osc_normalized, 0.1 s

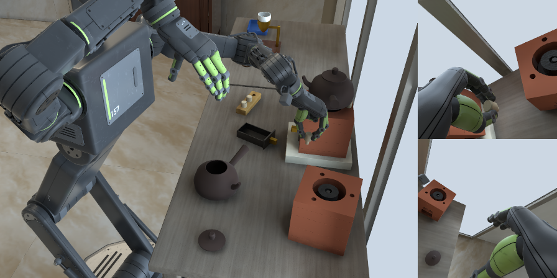R 353 -79 504, 0 0 -100, 100 0 0, 96, tips 15 -12 123, 21 106 124, 4 106 125, -13 107 122, -28 104 102. L 528 238 212, 0 0 -100, -92 -39 0, 14, tips 15 -33 124, 24 -60 125, 6 -63 125, -10 -43 56, -22 -42 51. Base. Camera 729 -787 984, -35 71 -62, 90 44 0

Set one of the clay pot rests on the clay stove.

[0.000, 0.000, 0.000, 0.000, 0.000, 0.000, -1.00, 0.000, 0.000, 0.000, 0.000, 0.000, 0.000, 0.000, 0.000, 0.000, 0.000, 0.000, 0.000, 0.000, 0.000, 0.000, 0.112, -0.097, 0.010, 0.000, 0.000, 0.000, 0.99, 0.000, -0.006, 0.000, -0.004, 0.006, -0.006, 0.001, 0.011, -0.005, 0.000, 0.000, 0.000, 0.000, 0.000, 0.000, 0.000, 0.000, 0.000]
